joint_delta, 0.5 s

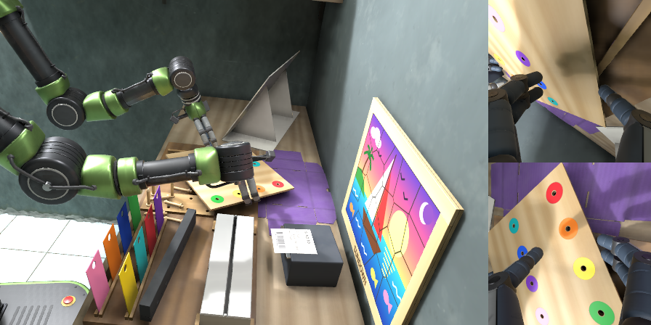R joints -3 34 65 65 -79 82, 737 -36 70, 33 41 -85, 9 -91 -41, 75, tips 0 -45 145, 12 44 146, -12 49 147. L joints -1 18 99 -14 -99 -80, 645 176 71, 39 -43 -81, 0 88 -47, 74, tips 0 48 146, 12 -44 147, -12 -44 147. Torso joints 585. Base. Camera 565 -845 614, 16 85 -50, 99 -13 9

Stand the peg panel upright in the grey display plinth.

R447514467515532464484t500500500i500500500m500471497 L521362674510489558484t500483499i500499500m500499500 B500500500
